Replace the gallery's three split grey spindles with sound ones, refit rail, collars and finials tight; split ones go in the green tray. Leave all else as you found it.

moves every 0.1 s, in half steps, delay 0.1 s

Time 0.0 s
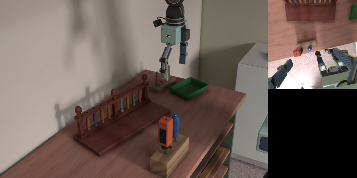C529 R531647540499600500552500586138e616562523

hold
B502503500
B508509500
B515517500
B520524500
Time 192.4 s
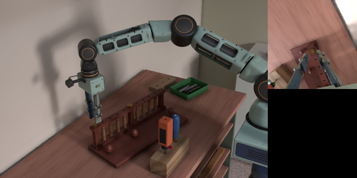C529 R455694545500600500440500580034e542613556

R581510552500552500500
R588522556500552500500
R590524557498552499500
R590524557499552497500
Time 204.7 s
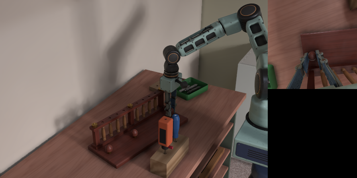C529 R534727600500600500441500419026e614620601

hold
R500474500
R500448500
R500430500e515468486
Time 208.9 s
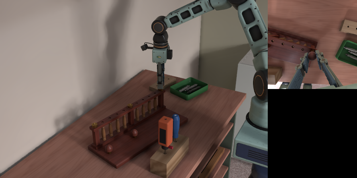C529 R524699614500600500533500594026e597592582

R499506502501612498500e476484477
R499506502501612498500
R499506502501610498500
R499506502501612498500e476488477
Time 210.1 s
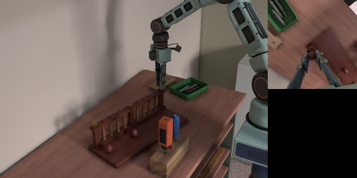C529 R523698615499600500529500404026e582583567

R503506499499566497500
hold
hold
R503506499500502500500
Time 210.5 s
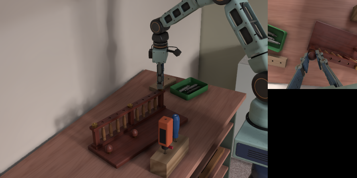C529 R523698615500600500480500402026e579583565

hold
hold
R503506499498500499511
hold
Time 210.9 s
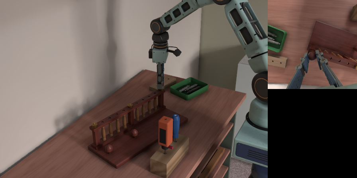C529 R523698615499600500480500402026e579583565

hold
hold
R500498500500492500500
R500500500500454500500
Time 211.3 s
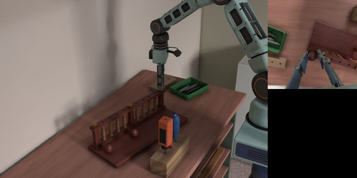C529 R524699615500600499480499402037e579583565

R500500500500412500500
R500500500500394500500
R499500502500390500500e525508524
R499500502500390500500
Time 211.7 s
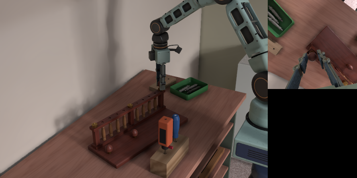C529 R523699615500600500534500406037e582584567

R500498500499392502500
R498498499499390502500
R500500500500390500500e524514526
R500502500500390500500
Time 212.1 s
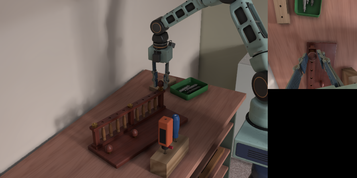C529 R523699615500600500593500463037e587585572

R500500500498392499500
R500500500498392499500e522516526
R499500502500390500500
R500500500499390502500
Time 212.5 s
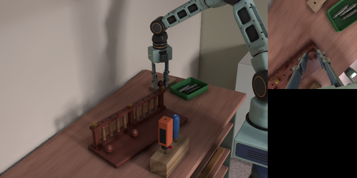C529 R523699615501600500590499544037e592589578

R501500498500392500500e524520526
R500500500500392500500
R499500502500390500500
R500500500500392500500
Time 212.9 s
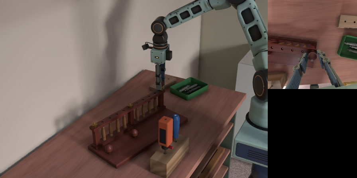C529 R523699615500600500527500596037e597593583

R500500500500392500500e522528526
R500500500500392500500
R500500500500390500500
R498500499500390500500e516530523
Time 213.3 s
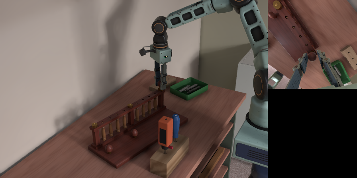C529 R523699615500600500447499585037e602598588

R500500500500392500500
R501500503500390500500
R500500500500390500500e511532520
R500500500501388498500
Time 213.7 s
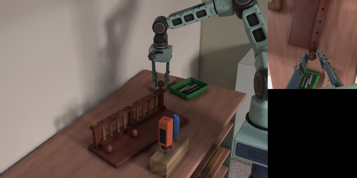C529 R523699615499600500402499518037e605604593

R500500500500390500500e511532518
R498500499500390500500
R500502500500398500500
R500500500500438500500e504518509
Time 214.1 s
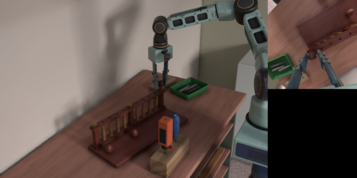C529 R523699615499600500422500438037e608611597

hold
hold
R501502498500500500486
hold
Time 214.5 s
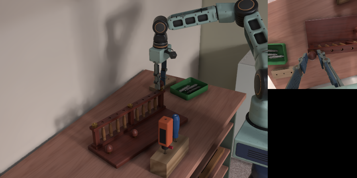C529 R523699615499600500441499419037e609613598

R500500500
hold
hold
R500498500500500500495
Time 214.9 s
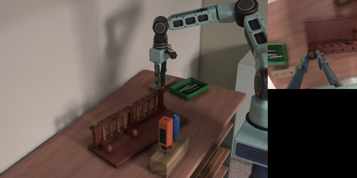C529 R523699615499600500442500419027e609613598

R500498500500508500500
R500500500500548500500
R500500500500588500500e490478489
R500500500500604500500
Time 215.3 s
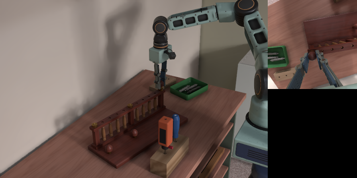C529 R523699615499600500429500429026e608612597

R500500500500608500500e488472484
R498500499500612500500
R498500499500610500500e485472482
R498500499500610500500
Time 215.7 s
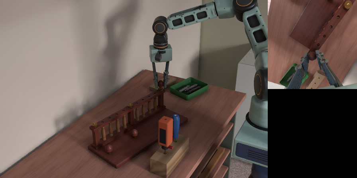C529 R523699615500600500400500503026e606605593

R498500499500608500500
R498500499500610500500e482474480
R498500499500610500500
R498502499500610500500
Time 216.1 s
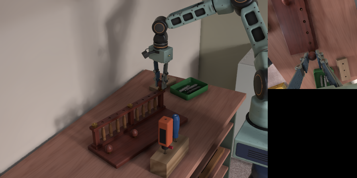C529 R524699615500600500435500576026e602599589

R498502499500610500500e480478479
R497502501501608498500
R497502501501608498500
R497502501500610500500e480480479
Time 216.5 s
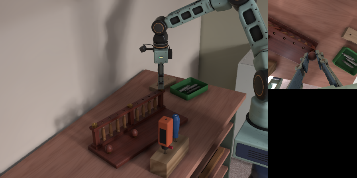C529 R523699615500600500513500599026e598594584

R500502500502610501500
R500502500500612500500
R500502500500608500500e478486478
R500502500501610498500
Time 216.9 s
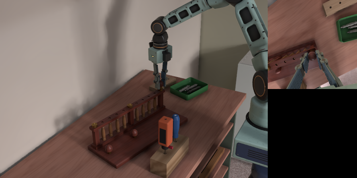C529 R523699615500600500582500557026e593589579

R502502501501610498500
R502502501501610498500e479488481
R502504501501610498500
R502504501501610498500
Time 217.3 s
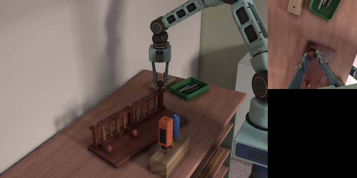C529 R523699615500600500597500476026e588586574

R502504501501612498500
R502504501501608498500e479494481
R503504499499608497500
R504504500498612499500
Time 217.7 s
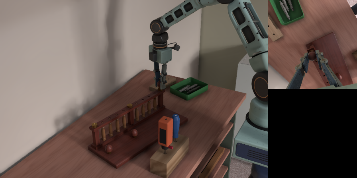C529 R523699615500600500548500412026e583584569

R504504500501602498500
R503504499499564497500
hold
R503504499500502500500
